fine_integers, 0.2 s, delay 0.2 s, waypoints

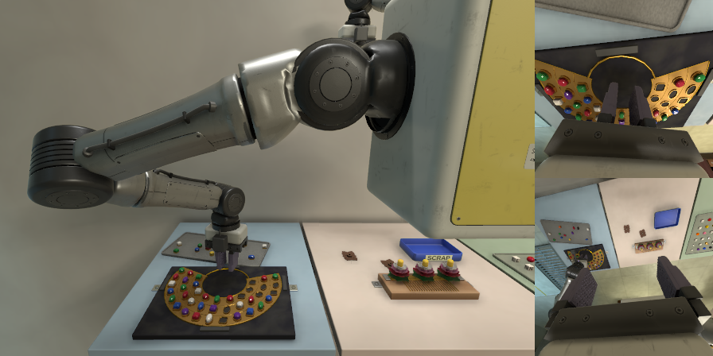R 525 46 569, 0 0 -100, 0 -100 0, 94. L 299 405 62, 0 0 -100, -29 -96 0, 21. Camera -340 317 456, 97 -2 -25, -2 -100 1
52529,4572,56947,-31414,1,-12,9400,29901,40453,6247,31050,-4652,1,2100

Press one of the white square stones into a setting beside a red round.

52522,4554,56950,-31414,-1,-3,9400,38044,47287,6247,30800,-6123,51,2100
